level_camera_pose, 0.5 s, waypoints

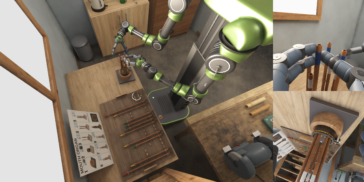R -153 974 872, 1 73 -68, 82 39 43, 126, tips 0 -75 146, 12 74 147, -12 74 147. L -83 856 713, -95 -1 30, 30 0 95, 3, tips 0 10 145, 12 -11 146, -12 -11 146. Base. Camera 1911, 0 90 45, 100 0 0
R462744468501573432582539543126t500500500i500500500m500500500 L479714428405499530530500595003t500500500i500500500m500500500 B500500500

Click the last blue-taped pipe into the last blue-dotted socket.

Rt500501500 L478718428405501530530500595000t500487494i500513494m500512495
